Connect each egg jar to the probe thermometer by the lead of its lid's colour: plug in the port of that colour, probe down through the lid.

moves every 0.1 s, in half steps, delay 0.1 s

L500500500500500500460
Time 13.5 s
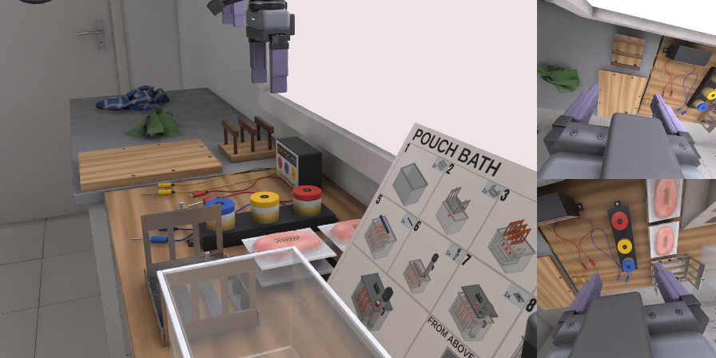C521 R498549492500600500533500406094e411498466 L475532617500600500533500406094e390487589

R494498498501500498500 L491504496500500500460
R481496497502500497500 L474510492501500498460
R467494495502500494500 L451522484501498496500
R461492494503500492500 L431532478503496492500
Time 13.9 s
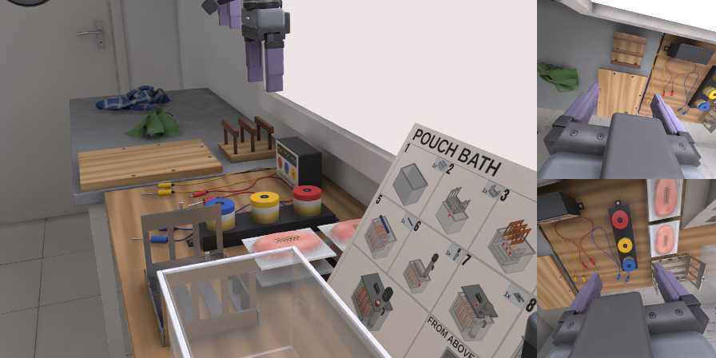C521 R494548491503600501533500406094e406499465 L470534615502600500534500406087e383491587

R455490492504500491500 L415538473504496491460
R449488490504500486500 L402544471505496489460
R441486492507500483500 L394546468506496487469
R433484489508500481500 L393546466504496486500
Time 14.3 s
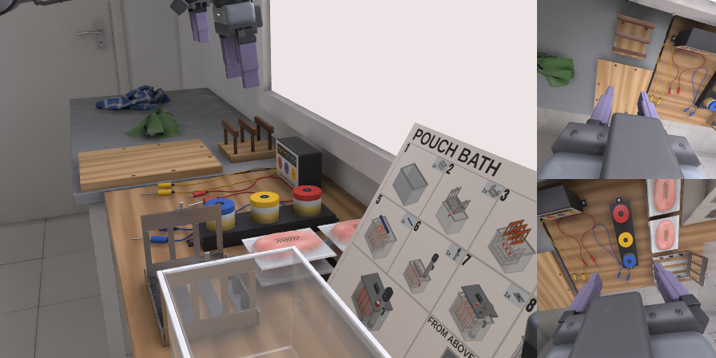C521 R483545489513599505533500406094e389502460 L448543609511599505537500407030e357501579

R427482488505500482500 L395546467502496489500
R425480487504500486500 L393546466502498494500
R422482487504500491500 L392546467
R422482487503500492500 L391546466
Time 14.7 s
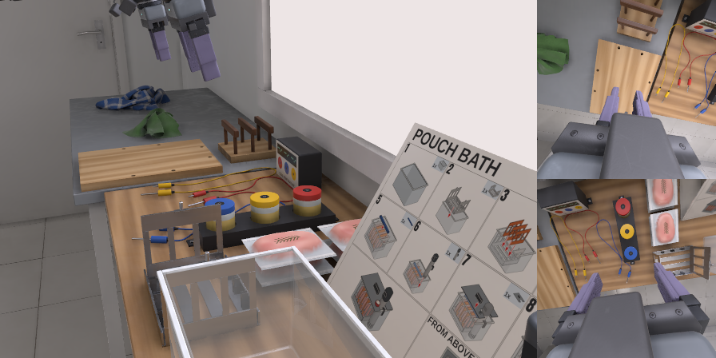C521 R466541486524597509533500406094e368501453 L424553601516598506538500408028e329501570

R429484487 L391548466
R440486489 L392548465
R451488491 L403542470e406462491
R458492494 L418534475e423464500
